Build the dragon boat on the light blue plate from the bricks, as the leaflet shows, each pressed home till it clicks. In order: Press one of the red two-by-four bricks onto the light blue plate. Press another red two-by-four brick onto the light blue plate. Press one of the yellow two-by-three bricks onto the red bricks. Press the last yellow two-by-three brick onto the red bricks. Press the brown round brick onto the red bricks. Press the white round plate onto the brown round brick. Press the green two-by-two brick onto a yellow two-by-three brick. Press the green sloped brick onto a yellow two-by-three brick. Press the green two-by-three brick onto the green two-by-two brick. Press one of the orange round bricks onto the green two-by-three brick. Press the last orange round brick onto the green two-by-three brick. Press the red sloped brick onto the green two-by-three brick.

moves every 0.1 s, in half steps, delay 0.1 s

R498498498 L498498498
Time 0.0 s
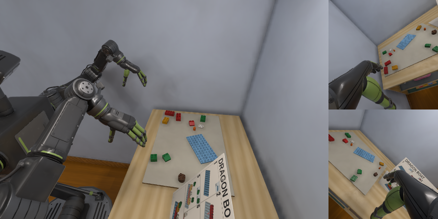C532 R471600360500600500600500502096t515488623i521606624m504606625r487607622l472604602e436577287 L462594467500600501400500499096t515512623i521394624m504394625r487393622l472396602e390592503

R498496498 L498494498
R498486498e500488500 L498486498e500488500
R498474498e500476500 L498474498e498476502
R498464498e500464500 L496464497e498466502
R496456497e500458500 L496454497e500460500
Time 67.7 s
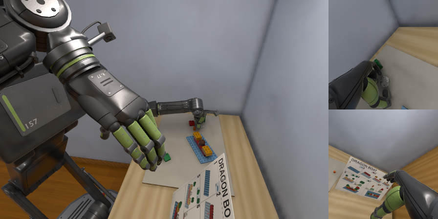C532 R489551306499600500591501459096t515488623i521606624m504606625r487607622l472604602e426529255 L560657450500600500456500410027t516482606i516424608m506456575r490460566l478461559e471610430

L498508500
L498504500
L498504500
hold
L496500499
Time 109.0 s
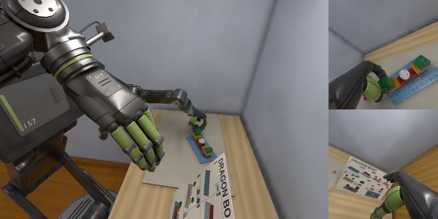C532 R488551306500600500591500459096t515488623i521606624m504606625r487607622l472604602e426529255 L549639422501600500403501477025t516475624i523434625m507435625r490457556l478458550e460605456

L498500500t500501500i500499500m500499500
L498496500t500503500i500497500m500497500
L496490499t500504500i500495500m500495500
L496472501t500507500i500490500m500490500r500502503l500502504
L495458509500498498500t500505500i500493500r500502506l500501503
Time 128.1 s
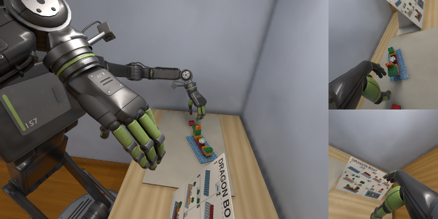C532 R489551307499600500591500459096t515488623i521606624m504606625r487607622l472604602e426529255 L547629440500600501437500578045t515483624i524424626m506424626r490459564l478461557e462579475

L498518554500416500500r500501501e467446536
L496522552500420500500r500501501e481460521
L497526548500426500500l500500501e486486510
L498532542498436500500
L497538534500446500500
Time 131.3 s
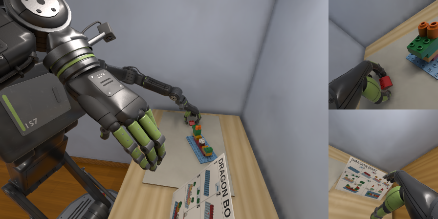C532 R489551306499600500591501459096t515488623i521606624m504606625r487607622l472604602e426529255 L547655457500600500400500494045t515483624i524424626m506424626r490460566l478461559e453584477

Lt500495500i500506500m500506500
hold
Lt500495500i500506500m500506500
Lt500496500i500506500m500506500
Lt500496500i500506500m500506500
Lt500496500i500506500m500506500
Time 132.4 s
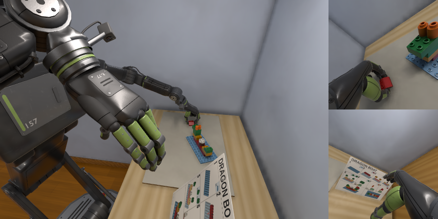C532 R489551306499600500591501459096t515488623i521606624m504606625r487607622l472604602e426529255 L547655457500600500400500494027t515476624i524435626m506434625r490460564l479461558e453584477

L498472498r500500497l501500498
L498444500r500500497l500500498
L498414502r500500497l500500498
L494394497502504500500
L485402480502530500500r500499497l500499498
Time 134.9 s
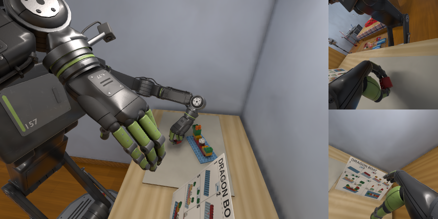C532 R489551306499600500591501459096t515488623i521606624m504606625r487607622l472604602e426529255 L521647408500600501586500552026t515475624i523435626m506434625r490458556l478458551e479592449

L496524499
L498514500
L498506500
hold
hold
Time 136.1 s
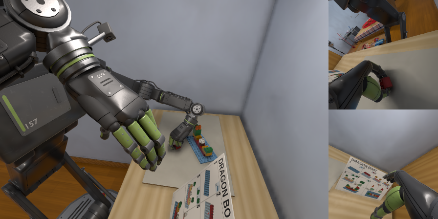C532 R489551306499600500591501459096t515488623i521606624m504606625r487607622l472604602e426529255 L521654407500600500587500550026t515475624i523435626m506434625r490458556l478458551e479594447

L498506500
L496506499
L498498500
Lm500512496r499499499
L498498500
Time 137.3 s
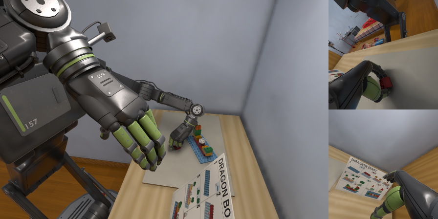C532 R489551306499600500591501459096t515488623i521606624m504606625r487607622l472604602e426529255 L521655407500600500587500550027t514476624i524435626m506434626r489457556l478458551e479595447

Lt500504500i499494500m500494500r500500501
Lt501509500i500489500m500489500r500501502l500500503
Lt501506500i500492500m500488499r500502506l500501504
Lt501504500m500491499r500501504l501503506
Lt500499500m500498499r501503504l501502503
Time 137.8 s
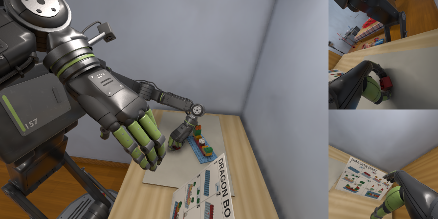C532 R489551306499600500591501459096t515488623i521606624m504606625r487607622l472604602e426529255 L521655407500600500587500550046t515484624i523424626m506423626r490458559l478458553e479595446

Li500500499m500503500r501502504
L496496499t500498500l500500502
L496494499t500495499i500502499m500500501r500499503l501501503
L498486500t500491499i500504500m500501500r499499500l501500500
L498466500t500501500i500500501m500501500r500499501l501500501
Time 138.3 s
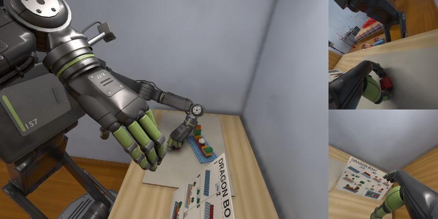C532 R489551306499600500591501459096t515488623i521606624m504606625r487607622l472604602e426529255 L521655407500600500587500550044t515482624i523424625m506422625r491461565l478461558e479595447

L498438500l500500501
L498402500e513450532
L498372500e522420542
L498358502e523414536
L496364499e521420525
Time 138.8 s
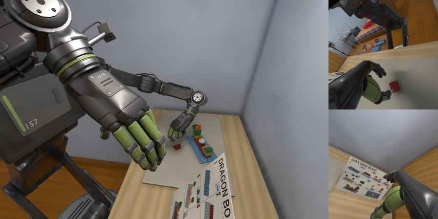C532 R489551306499600500591501459096t515488623i521606624m504606625r487607622l472604602e426529255 L521635407501600500587499550044t515483624i523424626m506423625r491460566l479461560e481584453

L496396497e514440514
L498430500e510466503
L498466500
hold
hold
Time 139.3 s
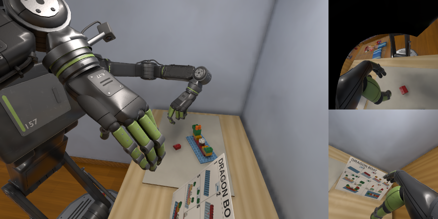C532 R489551306499600500591501459096t515488623i521606624m504606625r487607622l472604602e426529255 L521611407500600500586500550044t515483624i523424626m506423625r491460566l479461560e484571457

hold
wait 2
L496496499502498500500
L496498501504496501500
L495498503508494499500
L495498503512490500500
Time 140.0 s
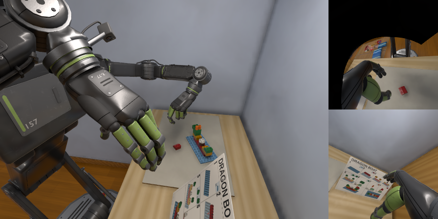C532 R489551306499600500591501459096t515488623i521606624m504606625r487607622l472604602e426529255 L520612408500600502585499552044t515483624i523424626m506423625r491460566l479461560e484571457

L495498505516486500500
L493500507520482499500
L493500509524478500500
L492498511527476498500
L490498511529472496500
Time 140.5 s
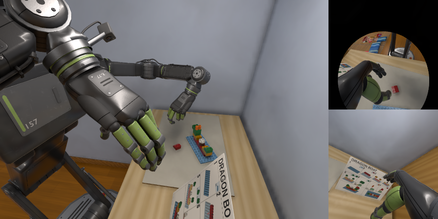C532 R489551306499600500591501459096t515488623i521606624m504606625r487607622l472604602e426529255 L519612410498598520576488564044t515483624i523424626m506423625r491460566l479461560e484570458

L490498511531468496500
L490498511533464495500
L490500511535460493500
L489500508536456489500
L489498508536454487500
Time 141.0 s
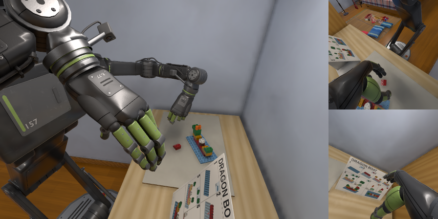C532 R489551306499600500591501459096t515488623i521606624m504606625r487607622l472604602e426529255 L517612415491587548550462578044t515483624i523424626m506423625r491460566l479461560e484569459

L489498508535452485500e499488506
L489498506533448483500e499486506
L489498504531446478500e497488508
L492500503530444476500
L492500503528442474500
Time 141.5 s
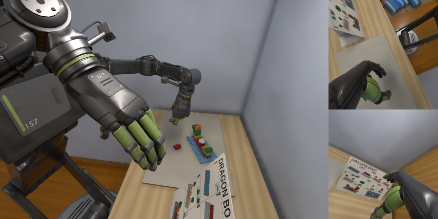C532 R489551306499600500591501459096t515488623i521606624m504606625r487607622l472604602e426529255 L515612417477572565504434575044t515483624i523424626m506423625r491460566l479461560e483566461

L492502501524440471500
L494502497521440469500e497492506
L497502495517442466500
L499502496515442466500e497488508
L499502494511442463500
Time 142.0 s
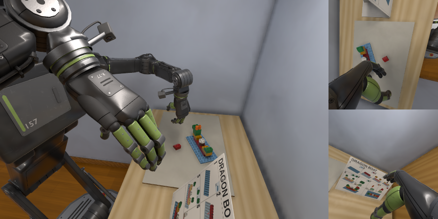C532 R489551306499600500591501459096t515488623i521606624m504606625r487607622l472604602e426529255 L513613417461568562448428547044t515483624i523424626m506423625r491460566l479461560e482564463

L501500492505444462500e497492504
L503502490502448462500e495490509
L505500491500448462500e497490506
L505498491497450463500e497496504
L505496491493454465500e495494507
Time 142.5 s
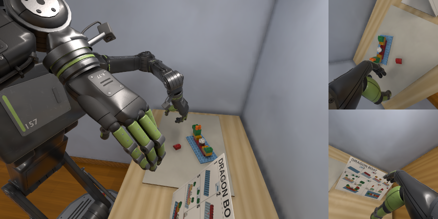C532 R489551306499600500591501459096t515488623i521606624m504606625r487607622l472604602e426529255 L515614414460581543412453508044t515483624i523424626m506423625r491460566l479461560e480562465

L506498489491456464500e497494504
L508494489489460466500e497492504
L505492491488464470500
L505492491486466472500
L505492491486470474500
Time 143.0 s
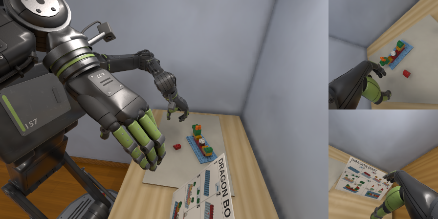C532 R489551306499600500591501459096t515488623i521606624m504606625r487607622l472604602e426529255 L518614411476594522405481476044t515483624i523424626m506423625r491460566l479461560e479560467

L503492490485474476500e498494502
L503490490487476478500e500492502
L503490492489480480500e500494500
L501492494490484484500
L501492494490486486500
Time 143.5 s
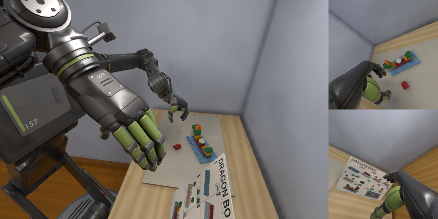C532 R489551306499600500591501459096t515488623i521606624m504606625r487607622l472604602e426529255 L520612408493600506410496457044t515483624i523424626m506423625r491460566l479461560e478559468

L499494496491488491500
L499494496495492493500
hold
hold
hold
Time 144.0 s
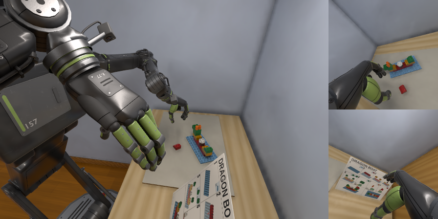C532 R489551306499600500591501459096t515488623i521606624m504606625r487607622l472604602e426529255 L521611407500600500413500450044t515483624i523424626m506423625r491460566l479461560e478559468

L498532500
L498568500
L496594499
L496602499e506528489
L496596499498500498500
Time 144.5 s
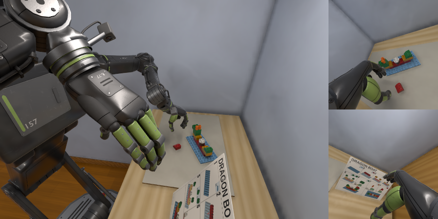C532 R489551306499600500591501459096t515488623i521606624m504606625r487607622l472604602e426529255 L521627407499600500413499450044t515483624i523424626m506423625r491460566l479461560e478563467

L498580500
L498560500
L496542499
L496524499
L498512498
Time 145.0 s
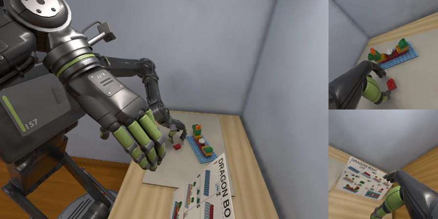C532 R489551306499600500591501459096t515488623i521606624m504606625r487607622l472604602e426529255 L521645407500600500413500450044t515483624i523424626m506423625r491460566l479461560e479570464

hold
L498498500
hold
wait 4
L498516498502502500500
L500536498502504500500
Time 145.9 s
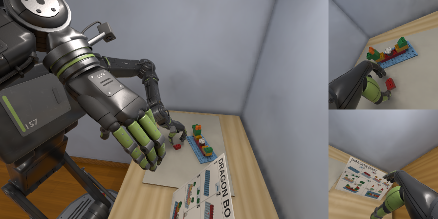C532 R489551306499600500591501459096t515488623i521606624m504606625r487607622l472604602e426529255 L521647407500600500413500450044t515483624i523424626m506423625r491460566l479461560e479571464

L498538498
L498526500
L496512499
hold
hold
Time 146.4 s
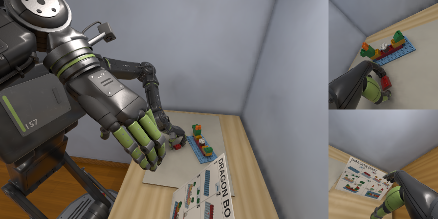C532 R489551306499600500591501459096t515488623i521606624m504606625r487607622l472604602e426529255 L521655407500600500412500452044t515483624i523424626m506423625r491460566l479461560e480574462

hold
Lt500495500i500506499m500505500
hold
Li500505500m500505500
Lt500496500i500504500m500505500
Li500504500m500505500
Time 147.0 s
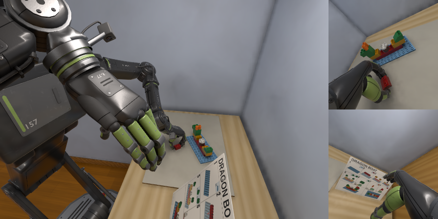C532 R489551306499600500591501459096t515488623i521606624m504606625r487607622l472604602e426529255 L521655407500600500412500452035t515478624i523430625m506428625r491460566l479461560e480574462

Lt500496500i500504500m500505500
Lt500501500i500504500m500502500
Lt500492498i500503499m500503498l500500499
Lt501481495i499507498m500507497r500500497l500500497
Lt502473492i499510497m499511496l501500497
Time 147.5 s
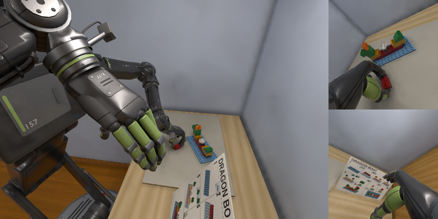C532 R489551306499600500591501459096t515488623i521606624m504606625r487607622l472604602e426529255 L521654407500600500412500452029t515477624i524434625m506433625r491460566l479461559e480574462

L498494498t502475493r500500497
L498474498i498512497m499512496r499500497l501499498
L500448500i498512496l500500498e501474510
L503420505r500500497l500500498e497460518
L511400510500504500500r500499497l500500498
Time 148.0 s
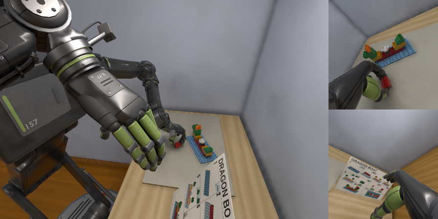C532 R489551306499600500591501459096t515488623i521606624m504606625r487607622l472604602e426529255 L521649407500600500412500452026t515474624i523433625m506433625r490460561l479460555e480572463

L534402527500512500500
L560416545500520500500t502476492r500499498l500499498
L574438557500522500500
L578458560498522500500r500499498l500499498
L571478555498520500500
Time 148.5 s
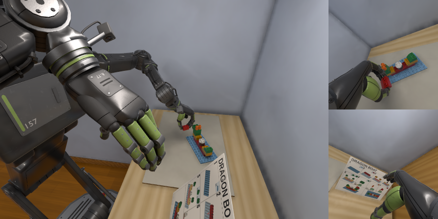C532 R489551306499600500591500459096t515488623i521606624m504606625r487607622l472604602e426529255 L533627416500600501407500463026t515474624i523434625m506433625r490459558l478460552e473560472

L560492545500516498500
L538512530r499499499l500499500
L518526515500504498500
L505526505
L498518500
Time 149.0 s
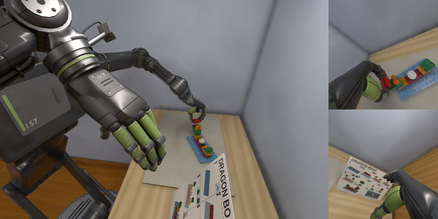C532 R489551306499600500591501459096t515488623i521606624m504606625r487607622l472604602e426529255 L547628427499600500403499474026t515474624i523433625m506433625r490457556l478458551e471559474

L496510499
L496504499
hold
hold
L498498498
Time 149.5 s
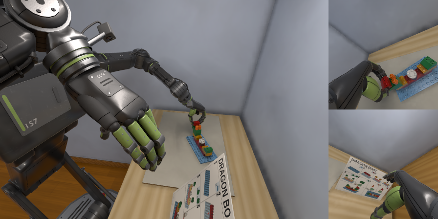C532 R489551306499600500591501459096t515488623i521606624m504606625r487607622l472604602e426529255 L547631427500600500403500474026t515474624i523433625m506433625r489457556l478458551e472560474

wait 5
L499498494
L501498490
L501500492
L501500496
L498502498
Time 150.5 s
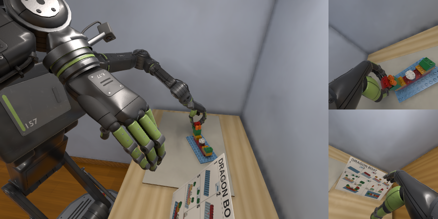C532 R489551306499600500591501459096t515488623i521606624m504606625r487607622l472604602e426529255 L548631425500600500403500474026t515474624i523433625m506433625r489457556l478458551e473560473

L496504497
L496506499
L498506500
L496512497
L495518495500498500500
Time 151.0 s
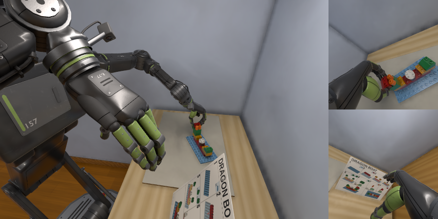C532 R489551306499600500591500459096t515488623i521606624m504606625r487607622l472604602e426529255 L548633425500600500403500474026t515474624i523434625m506433625r489457556l478458551e473561472

L495520495
L495524495
hold
hold
hold
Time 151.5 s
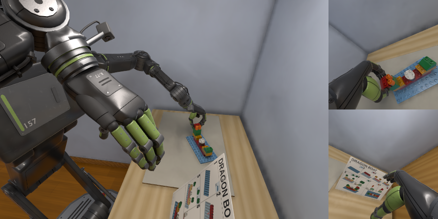C532 R489551306500600500591500459096t515488623i521606624m504606625r487607622l472604602e426529255 L548635425501600500404501473026t514474624i523434625m505433625r489457556l478458551e474562472

L494508499t502487497i500506499m500506498
L496498499t501500500i500500501m500500501
L496496499t500502500i500498500m500498500
L496490499t500504500i500496500m500496500
L496468499t500509500i500489500m500489500r500501502l500501501
L494444497t500515500i500484500m500484500r501503503l501502505
